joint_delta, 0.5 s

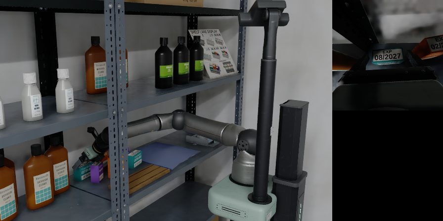R joints 11 85 87 87 52 -74 78, 704 315 930, 70 6 -71, 8 -100 0, 110. Torso joints 519. Base. Camera -510 1388 1554, 56 -79 -23, -82 -58 0

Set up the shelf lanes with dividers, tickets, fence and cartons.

R500502497501497503503474 B500500500
